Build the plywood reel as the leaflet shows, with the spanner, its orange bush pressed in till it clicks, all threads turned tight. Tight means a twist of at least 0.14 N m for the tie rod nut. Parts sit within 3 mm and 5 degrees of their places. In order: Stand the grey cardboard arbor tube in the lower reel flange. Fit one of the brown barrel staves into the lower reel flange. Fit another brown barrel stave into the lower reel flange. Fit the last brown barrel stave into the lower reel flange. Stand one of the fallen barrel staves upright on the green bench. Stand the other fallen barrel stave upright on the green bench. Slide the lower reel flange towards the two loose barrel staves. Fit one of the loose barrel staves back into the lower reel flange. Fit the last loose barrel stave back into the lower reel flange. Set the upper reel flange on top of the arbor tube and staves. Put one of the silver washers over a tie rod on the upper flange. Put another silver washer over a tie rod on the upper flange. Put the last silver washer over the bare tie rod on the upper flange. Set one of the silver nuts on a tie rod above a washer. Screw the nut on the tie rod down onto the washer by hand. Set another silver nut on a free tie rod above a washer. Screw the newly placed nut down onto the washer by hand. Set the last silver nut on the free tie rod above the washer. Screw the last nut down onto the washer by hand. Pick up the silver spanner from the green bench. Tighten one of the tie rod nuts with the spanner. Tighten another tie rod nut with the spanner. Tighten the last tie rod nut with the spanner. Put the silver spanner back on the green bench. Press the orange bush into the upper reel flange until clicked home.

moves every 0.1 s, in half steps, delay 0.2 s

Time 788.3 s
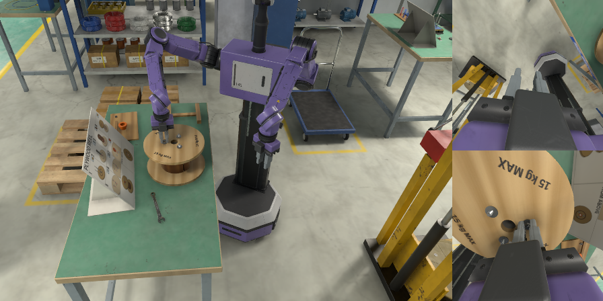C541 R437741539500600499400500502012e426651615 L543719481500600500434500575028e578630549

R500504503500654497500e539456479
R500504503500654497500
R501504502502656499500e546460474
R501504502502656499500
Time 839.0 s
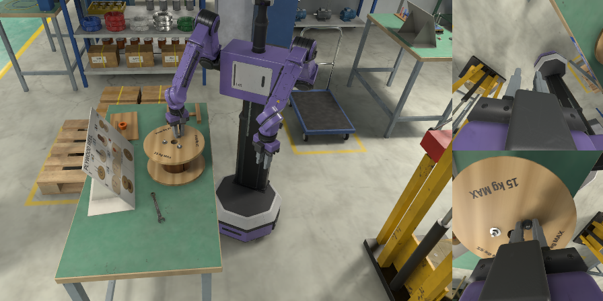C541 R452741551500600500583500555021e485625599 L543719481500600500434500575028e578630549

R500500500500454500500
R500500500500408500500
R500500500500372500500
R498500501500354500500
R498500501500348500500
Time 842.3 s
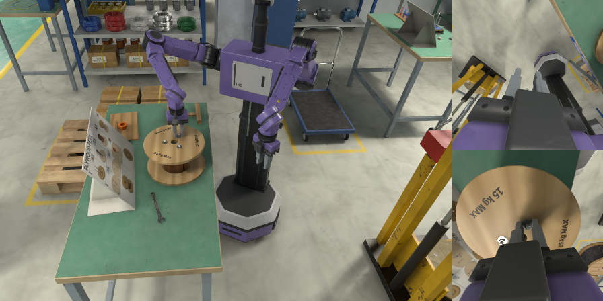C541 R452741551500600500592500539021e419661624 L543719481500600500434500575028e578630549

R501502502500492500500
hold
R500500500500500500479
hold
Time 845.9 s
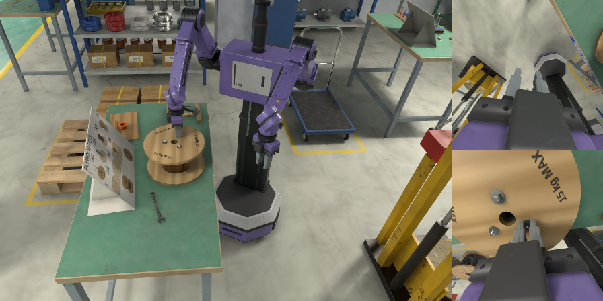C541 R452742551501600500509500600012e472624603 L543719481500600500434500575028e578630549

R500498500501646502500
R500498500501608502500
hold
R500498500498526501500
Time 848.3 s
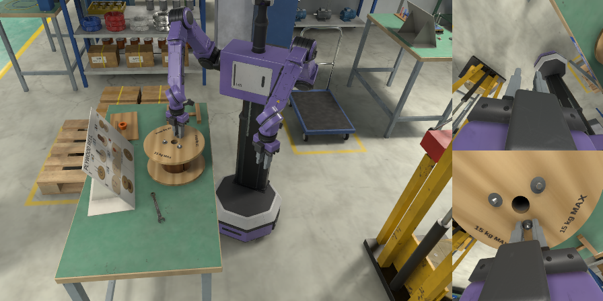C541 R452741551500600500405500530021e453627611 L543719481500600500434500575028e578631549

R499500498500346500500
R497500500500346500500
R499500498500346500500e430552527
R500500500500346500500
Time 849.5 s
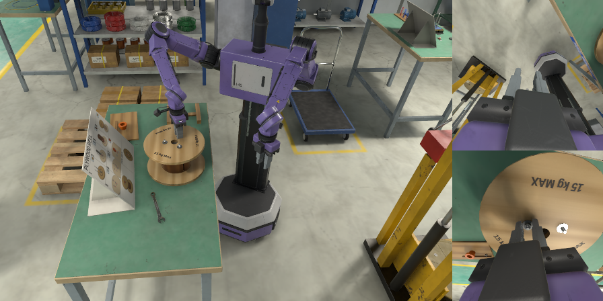C541 R452741551500600500559500419021e425650621 L543719481500600500434500575028e578630549

R500500500500346500500
R500500500500346500500
R500498500499346498500e482542509
R500500500499354498500
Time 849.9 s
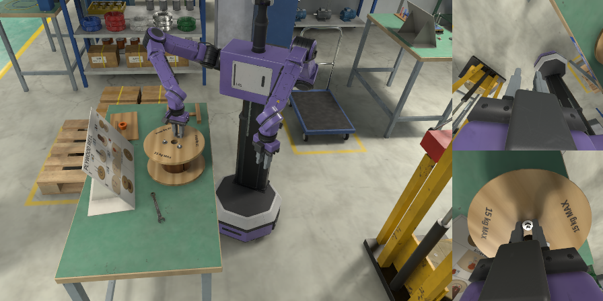C541 R452742551500600500600500490021e421657623 L543719481500600500434500575028e578630549

R500500500500392500500
R500502500
R500502500500474500500
hold
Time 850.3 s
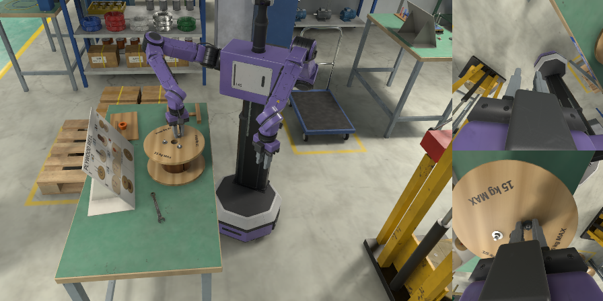C541 R452742551500600500585500552021e419662624 L543719481500600500434500575028e578630549

hold
R500500500500500500479
hold
hold
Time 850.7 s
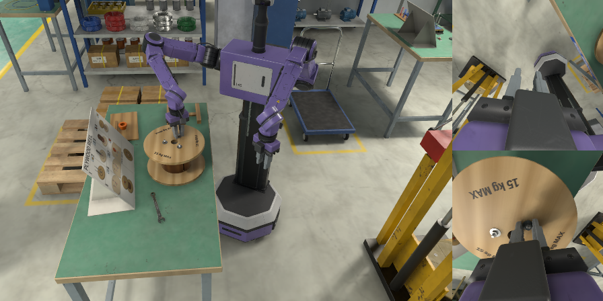C541 R452742551500600500583500556012e419662624 L543719481500600500434500575028e578630549

hold
R500500500500508500500
R500500500500546500500
R500500500500592500500e506482498
R500500500500628500500
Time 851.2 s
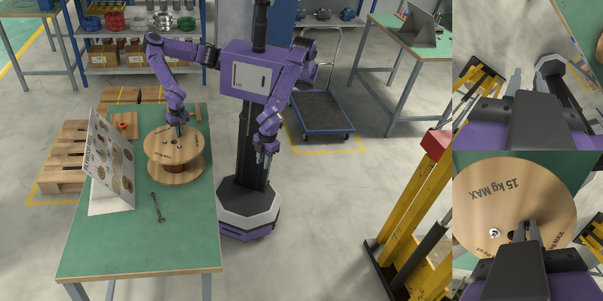C541 R452742551500600500586500551012e419662624 L543719481500600500434500575028e578630549

R500500500500646500500
R500500500500650500500
R500500500500652500500e519460492
R500500500500654500500
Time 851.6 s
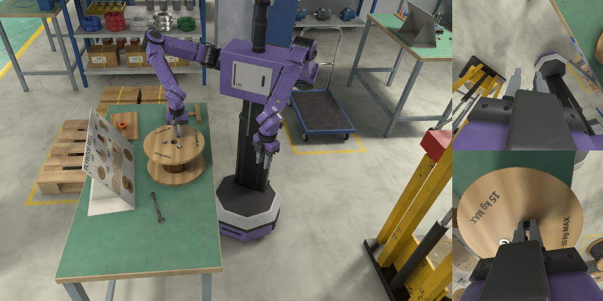C541 R452742551500600500600500491012e421657623 L543719481500600500434500575028e578630549

R500500500501654502500
R500500500501654502500e530454486
R498498501501654502500
R498498501500654500500
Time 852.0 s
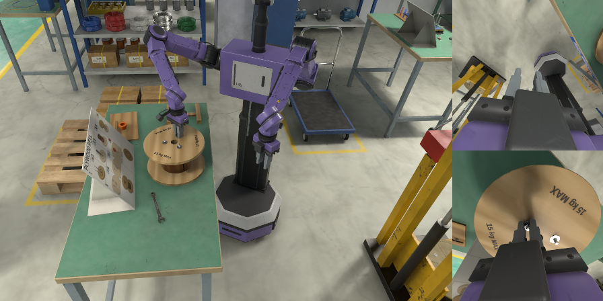C541 R453742551500600500561500420012e425650621 L543719481500600500434500575028e578630549

R498498501500654500500
R498498501500654500500e548446480
R498498501501654502500
R498498501503654500500
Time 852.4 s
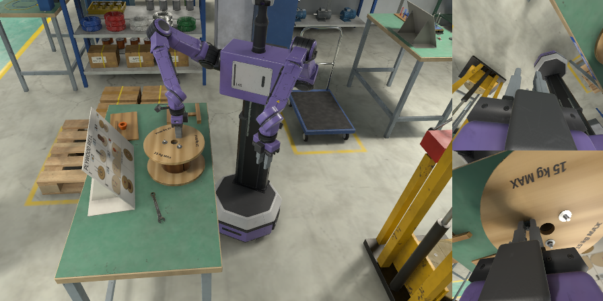C541 R453742551500600499471500404012e431642619 L543719481500600500434500575028e578630549

R498498501500654500500e563448473
R498498501500654500500
R498498501500654500500
R498498501500654500500
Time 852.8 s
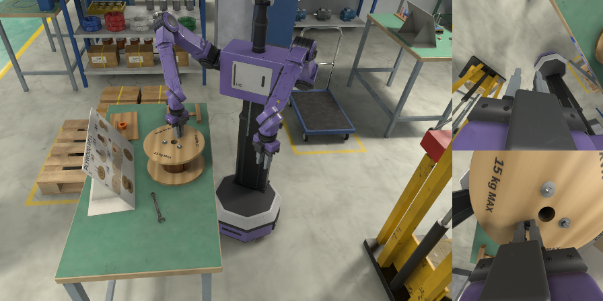C541 R453742551500600500415500448012e441633615 L543719481500600500434500575028e578630549

R498498501500654500500e576464470
R498498501500654500500
R500498503500654500500
R501498502500654500500
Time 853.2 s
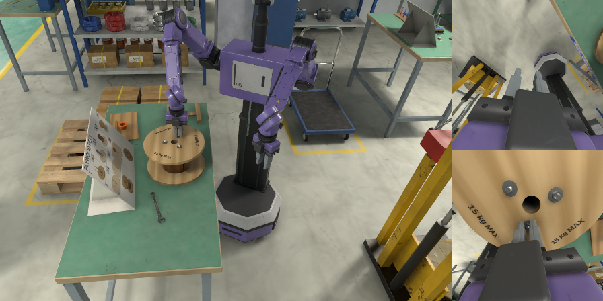C541 R452742551500600500408500538012e453627610 L543720481500600500434500575028e578630549

R501498502500654500500
R501498502501654502500e576490470
R501498502501654502500
R500498500500654500500
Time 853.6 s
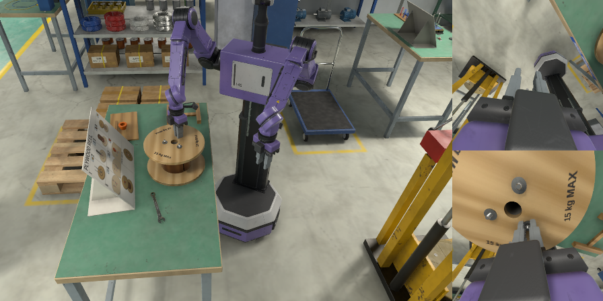C541 R452742551500600500457500590012e465624606 L543719481500600500434500575028e578630549

R500498500500652500500
R500498500500652500500
R500498500500646500500
R500498500501608502500
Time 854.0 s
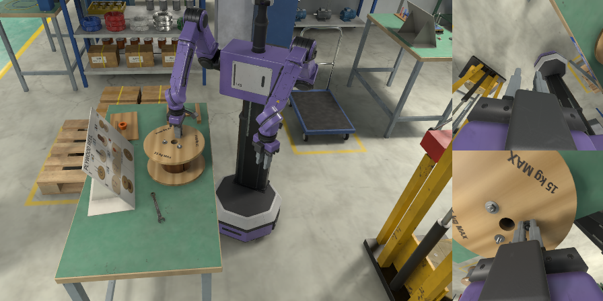C541 R452742551500600500547500588012e476624601 L543719481500600500434500575028e578630549

hold
hold
hold
hold
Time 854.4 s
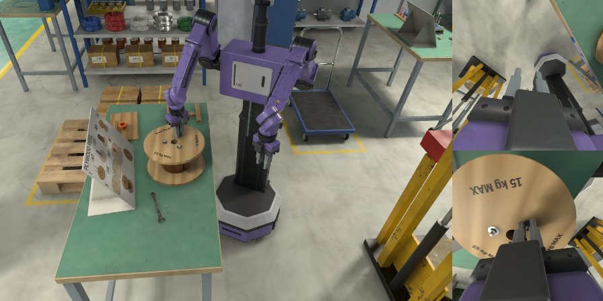C541 R452742551500600500581500558012e483625599 L543719481500600500434500575028e578630549

hold
R499498498500500500510
R499498498500500500509
R500500500
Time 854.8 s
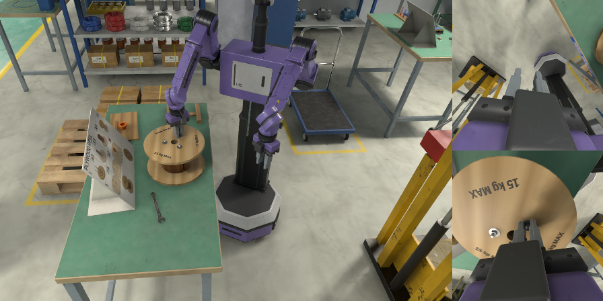C541 R452742551500600500582500557012e483625599 L543719481500600500434500575028e578630549

hold
R501500502500494500500
R501500502500462500500
R501500502500424500500
R500500500500394500500
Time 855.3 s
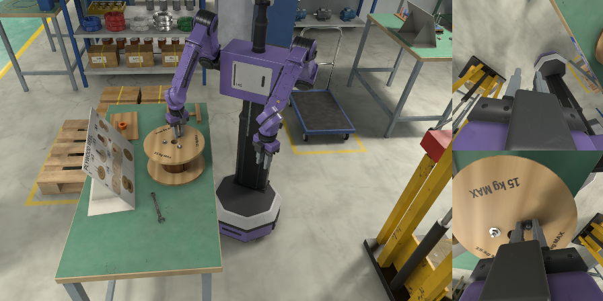C541 R452742551500600500580500560021e483625599 L543719481500600500434500575028e578630549

R498500501500378500500
R500500500500374500500e436496525
R500500500500378500500
R500500500499410498500
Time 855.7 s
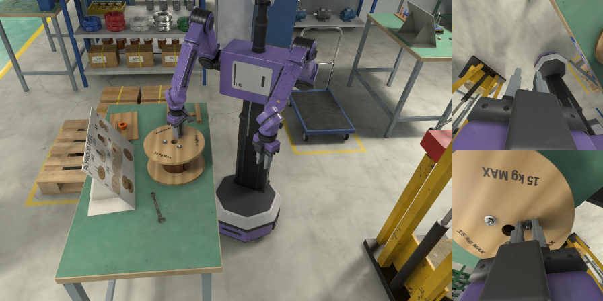C541 R452742551500600500539500592021e475624602 L543719481500600500434500575028e578630549

hold
hold
R500500500500494500500
hold
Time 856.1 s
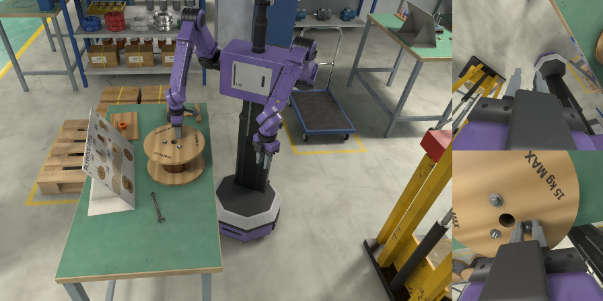C541 R452742551500600500493500600021e468624605 L543719481500600500434500575028e578630549

R500500500500500500497
R500500500
R500500500500500500497
hold
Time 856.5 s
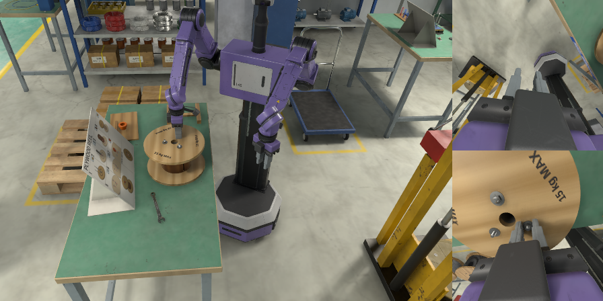C541 R452742551500600500492500600018e468624605 L543719481500600500434500575028e578630549

R500500500500500500497
hold
R500500500500500500497
hold
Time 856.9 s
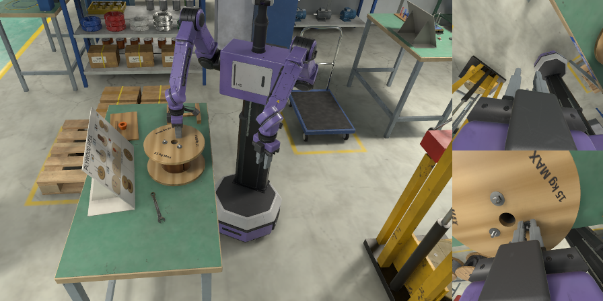C541 R452742551500600500492500600013e468624604 L543719481500600500434500575028e578630549

R500500500500506500500
R500500500500540500500
R500500500500578500500
R500500500500608500500
R500500500500620500500
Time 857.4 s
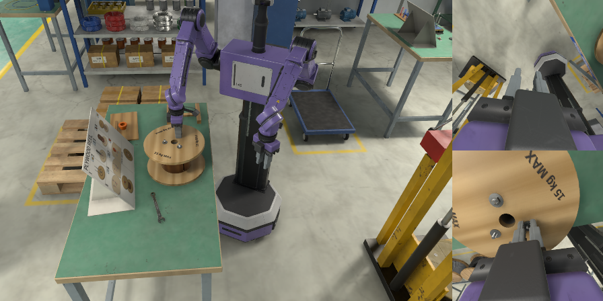C541 R452742551500600500508500600012e471624604 L543719481500600500434500575028e578630549

R500500500501626502500
R500500500501620502500
R500500500501590502500
R500500500498552501507
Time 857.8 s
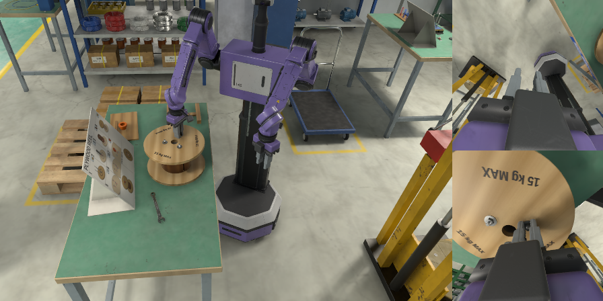C541 R452742551501600500567499574013e480625600 L543719481500600500434500575028e578630549

R499500498498522501507
hold
hold
hold
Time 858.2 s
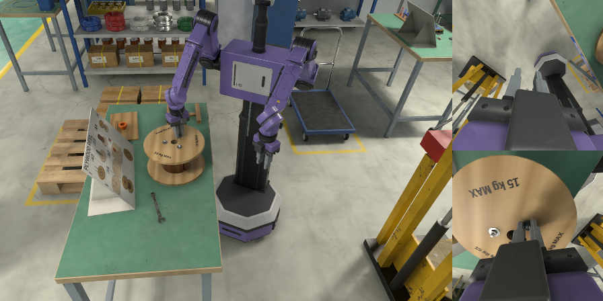C541 R452742551500600500582500557014e483625599 L543719481500600500434500575028e578630549

hold
hold
R500500500500500500510
R500500500500500500508
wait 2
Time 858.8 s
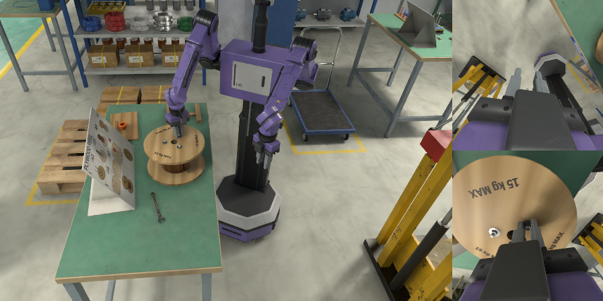C541 R452742551500600500582500557024e483625599 L543719481500600500434500575028e578630549

R500488500
R498468501
R494444505500496500500
R487426513500490500500
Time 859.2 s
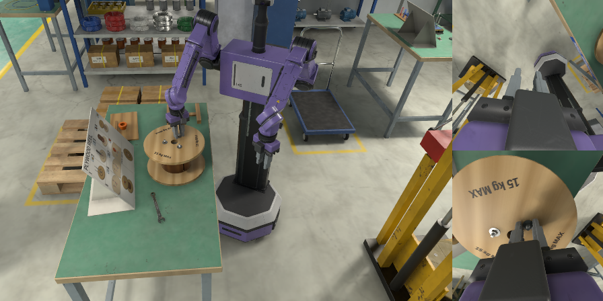C541 R452741551500600500582500557022e484625600 L543719481500600500434500575028e578630549

R473428527500482500500
R452450546500476500500
R430480566502470499500
R412510579502466499500
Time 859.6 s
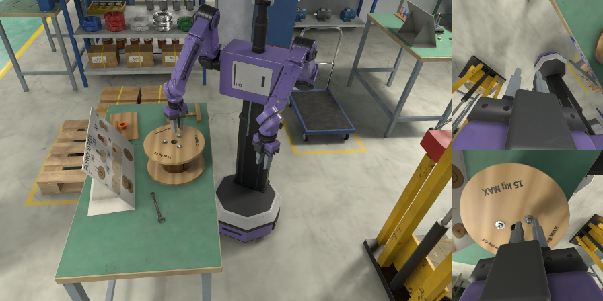C541 R450731553500600500579500561022e484620607 L543719481500600500434500575028e578630549

R403528590502464499500e417494537
R398538593500462500500e410500538
R398542596501460502500e409506539
R398542596501458502500
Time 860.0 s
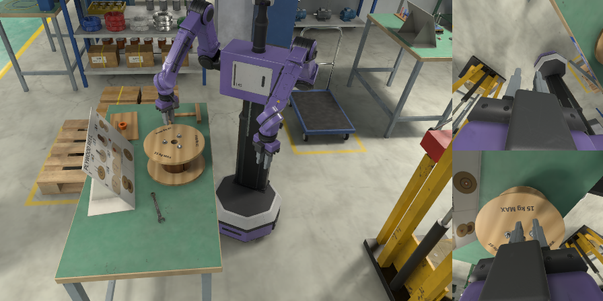C541 R434732567501600500565500576022e472618614 L543719481500600500434500575028e578630549

R398542596501456502500
R398542596501454502500
R395544593501454502500
R391544588501454502500
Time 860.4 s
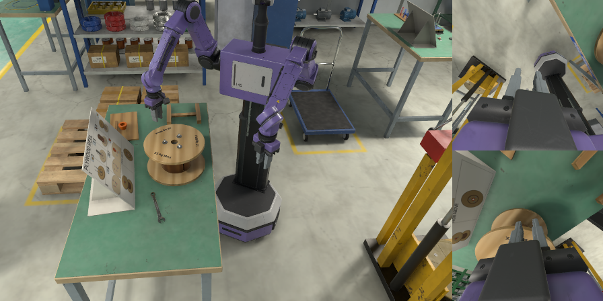C541 R418739581501600500545500589022e457621621 L543719481500600500434500575028e578630549

R384544576501454502500
R375544558500454503500e406556546
R366542534500454503500
R362540510500456503500
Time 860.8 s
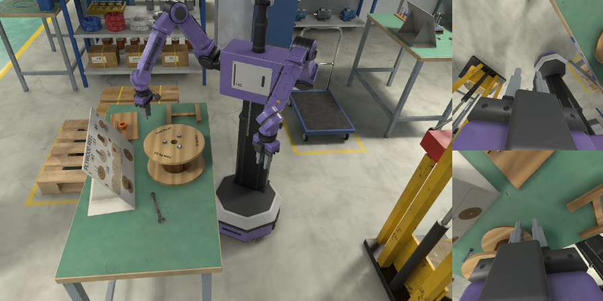C541 R401745593501600500521500598022e443627628 L543719481500600500434500575028e578630549

R363544491501460502500
R371552479501464502500
R393568478501468502500
R422584482500474503500
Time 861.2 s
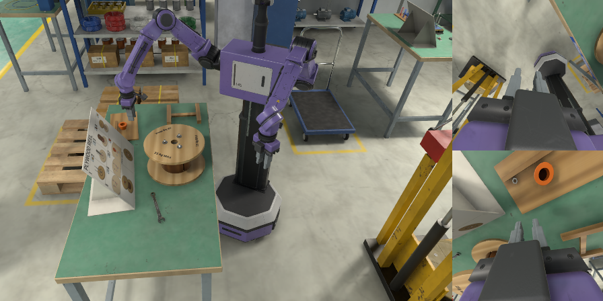C541 R380752594501600500498500600022e429640630 L543719481500600500434500575028e578630549

R451586490500480503500
R474574493
R489552496
hold
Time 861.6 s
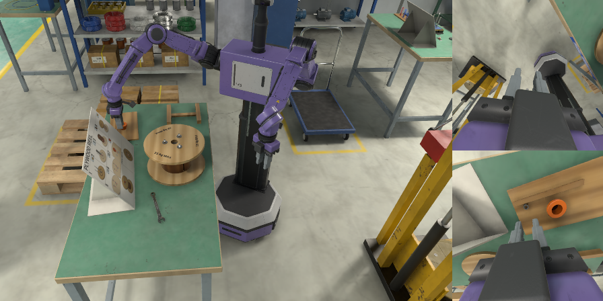C541 R370765592501600501486499599022e421654627 L543719481500600500434500575028e578630549

hold
R499502498498500501500
hold
hold
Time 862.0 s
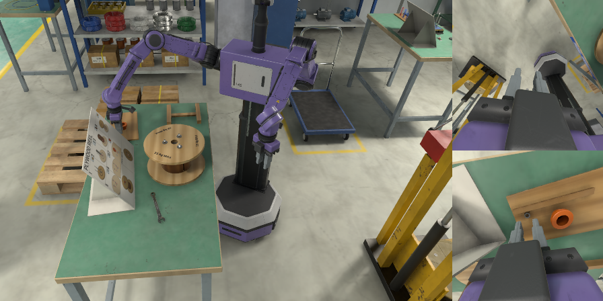C541 R370769591500600501485499599022e420657626 L543719481500600500434500575028e578630549

hold
hold
R497518500
R494534502
R494542502
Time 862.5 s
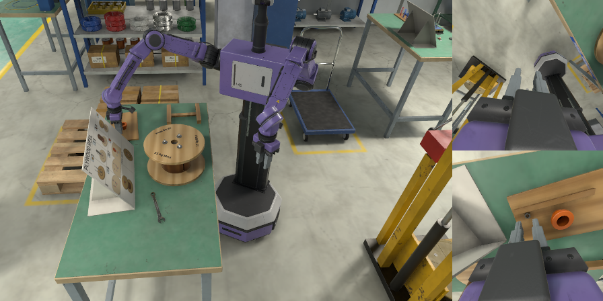C541 R369769591500600500485500599022e420657626 L543719481500600500434500575028e578630549

R496540501
R497530500
R500522500e494518505
Re495512507
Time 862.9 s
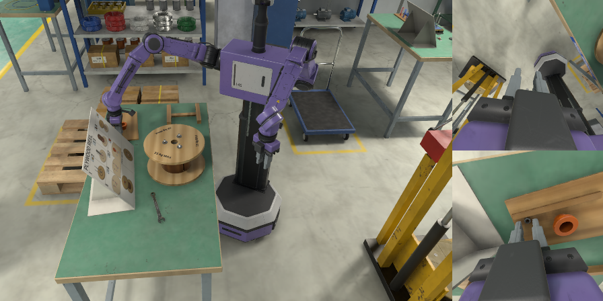C541 R368775591500600500485500599022e419662624 L543719481500600500434500575028e578630549

hold
R501514502500498497478
hold
hold
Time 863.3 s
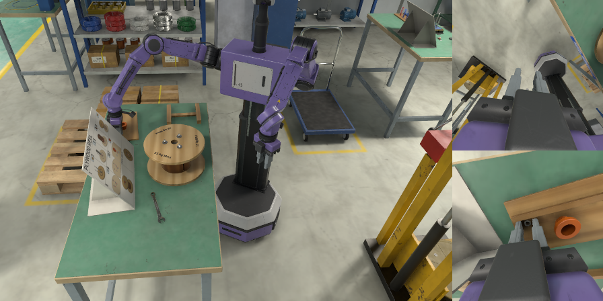C541 R368775591499600500485500599022e418663626 L543719481500600500434500575028e578630549

R501510502
hold
hold
R501510502500500500523
hold
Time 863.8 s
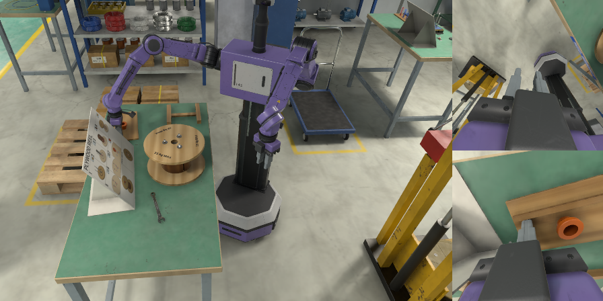C541 R368776591500600500485500599000e418663626 L543719481500600500434500575028e578630549

hold
hold
R499500506
R499482506
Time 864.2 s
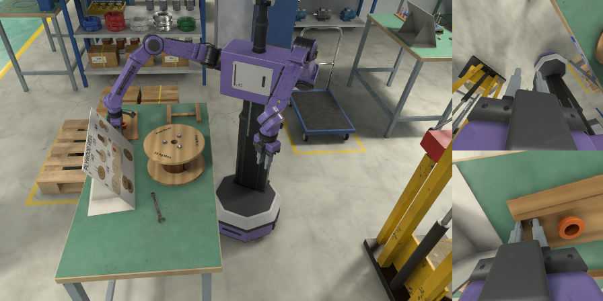C541 R369776591499600500484500599022e418663625 L543719481500600500434500575028e578630549

R500466503
R500454500
R502458499502500499500
R503472500
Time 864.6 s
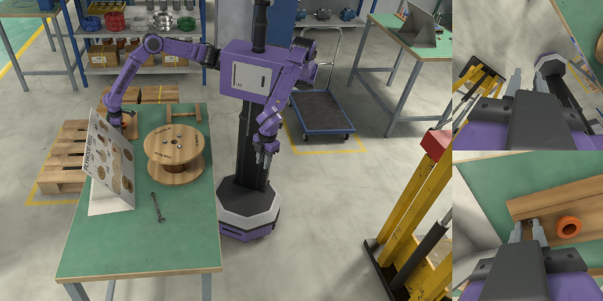C541 R368773591500600500485500599023e419660627 L542719481500600500434500575028e578630549

hold
hold
hold
hold
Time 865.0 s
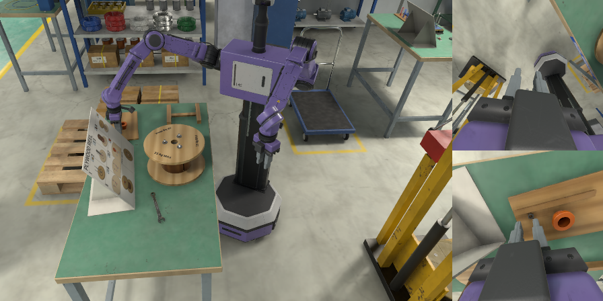C541 R369769591500600500485500599023e420658627 L543719481500600500434500575028e578630549

hold
hold
R499514508498500501497
R500528516
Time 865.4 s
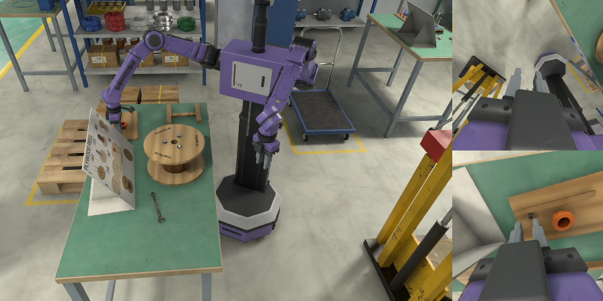C541 R369769591500600500485500599023e420658627 L543719481500600500434500575028e578630549

R501538517
R502540512
R501534504
R501526502
